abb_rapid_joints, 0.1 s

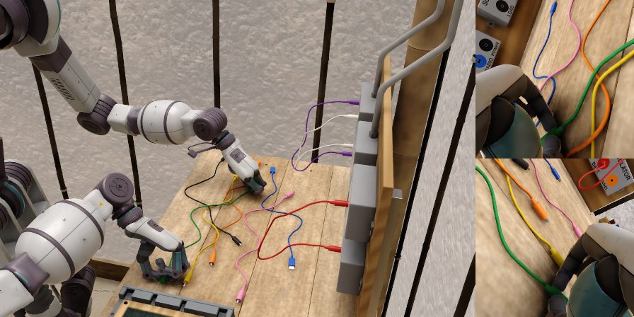R joints 17 44 -57 129 -15 -99 60, 412 -211 2, 2 -40 -92, 99 -13 8, 0, tips 24 43 132, 27 71 134, 9 54 90. L joints 16 28 -22 106 27 -55 -33, 639 184 2, 38 22 -90, -61 79 -6, 0, tips 24 -45 132, 28 -72 134, 9 -54 87. Torso joints 568. Base. Camera 602 -1046 872, -1 85 -52, 100 2 0
T_ROB_R: MoveAbsJ [16.9,43.7,-56.6,128.9,-15.4,-98.9,59.5], vmax, fine, tool0;
T_ROB_R: g_MoveTo 0.0;
T_ROB_R: Set_thumb [24.3,43.1,132.3];
T_ROB_R: Set_index [27.2,70.5,134.3];
T_ROB_R: Set_middle [8.7,53.6,89.8];
T_ROB_L: MoveAbsJ [15.8,28.2,-22.2,106.1,27.5,-55.1,-32.6], vmax, fine, tool0;
T_ROB_L: g_MoveTo 0.0;
T_ROB_L: Set_thumb [24.1,-44.8,131.8];
T_ROB_L: Set_index [27.6,-71.8,133.8];
T_ROB_L: Set_middle [8.9,-53.6,86.7];
Set_torso [567.8];
Set_base [0.0,0.0,0.0];

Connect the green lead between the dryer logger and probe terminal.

T_ROB_R: MoveAbsJ [20.1,42.4,-61.8,127.1,-19.9,-102.9,52.8], vmax, fine, tool0;
T_ROB_R: Set_thumb [25.3,53.7,127.6];
T_ROB_R: Set_index [29.4,60.3,129.5];
T_ROB_R: Set_middle [8.7,53.7,85.9];
T_ROB_L: MoveAbsJ [12.4,26.3,-22.7,107.9,14.3,-49.8,-32.4], vmax, fine, tool0;
T_ROB_L: Set_thumb [25.7,-54.6,127.3];
T_ROB_L: Set_index [29.0,-62.4,129.4];
T_ROB_L: Set_middle [8.9,-53.6,82.8];
Set_base [-0.1,0.0,0.0];
